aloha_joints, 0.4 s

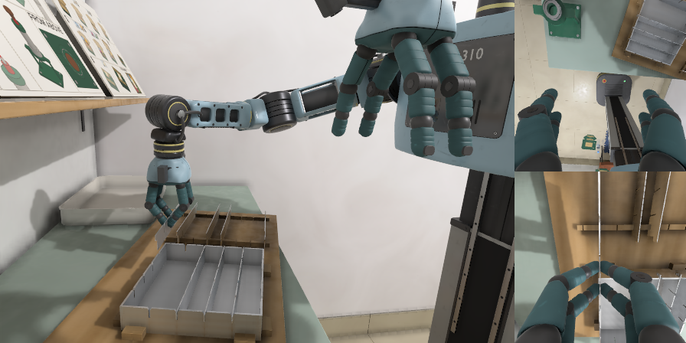R joints 65 29 -66 67 -116 93 49, 574 -212 101, -1 -4 -100, -96 29 0, 0, tips 19 -6 129, 19 5 130, -19 5 131, -19 -6 130. L joints 107 54 -81 124 -69 103 -17, 359 169 329, 0 0 -100, 0 -100 0, 112, tips 19 66 131, 19 -66 131, -19 -66 131, -19 66 131. Torso joints 730. Base. Camera 567 438 354, -26 -94 -22, -97 25 5
[1.862, 0.947, -1.416, 2.166, -1.205, 1.793, -0.298, 1.00, 0.019, 0.066, 0.131, 0.019, -0.066, 0.131, -0.019, -0.066, 0.131, -0.019, 0.066, 0.131, 1.141, 0.511, -1.144, 1.174, -2.020, 1.629, 0.864, 0.00, 0.019, -0.006, 0.129, 0.019, 0.005, 0.130, -0.019, 0.005, 0.131, -0.019, -0.006, 0.130, 0.730, 0.000, 0.000, 0.000]

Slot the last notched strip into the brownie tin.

[1.862, 0.948, -1.416, 2.166, -1.205, 1.793, -0.298, 1.00, 0.019, 0.066, 0.131, 0.019, -0.066, 0.131, -0.019, -0.066, 0.131, -0.019, 0.066, 0.131, 1.208, 0.183, -1.204, 0.953, -2.063, 1.640, 0.987, 0.00, 0.019, 0.012, 0.119, 0.019, -0.023, 0.109, -0.019, -0.026, 0.108, -0.019, 0.023, 0.109, 0.730, 0.000, 0.000, 0.000]
